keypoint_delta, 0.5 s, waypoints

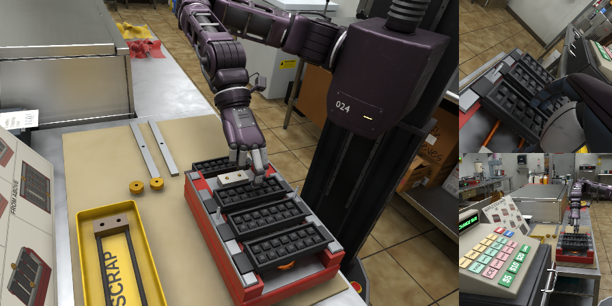R 73 363 438, 4 99 -11, 41 -12 -90, 56, tips 12 7 104, 20 71 105, 5 80 105, -8 34 55, -18 34 48. Base. Camera 484, 7 60 80, 99 -11 0

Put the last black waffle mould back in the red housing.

R459554624505501493502500501t500500500i500501500m500492500r500501500l501499501 B500500500
